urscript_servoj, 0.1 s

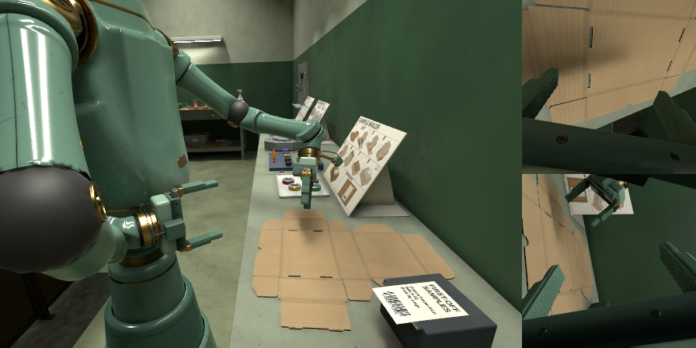R joints 39 46 -131 119 -58 -99 58, 235 -112 158, 83 55 0, 0 -1 100, 110. L joints 47 24 -61 72 104 -86 46, 460 78 86, -13 -50 -86, -17 -84 51, 110. Torso joints 481. Base. Camera 357 -666 419, -3 95 -31, 100 2 -3
servoj([0.6890, 0.7974, -2.2811, 2.0773, -1.0173, -1.7201, 1.0136]) # right
rq_move(0) # right
servoj([0.8231, 0.4190, -1.0564, 1.2586, 1.8092, -1.4935, 0.8027]) # left
rq_move(0) # left
set_torso([0.481])
set_base([0.000, 0.000, 0.0000])

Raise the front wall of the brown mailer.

servoj([0.6901, 0.7980, -2.2822, 2.0787, -1.0182, -1.7199, 1.0129]) # right
servoj([0.9090, 0.2759, -1.1474, 1.1803, 1.7965, -1.5049, 0.8384]) # left
set_base([0.000, 0.000, -0.0002])
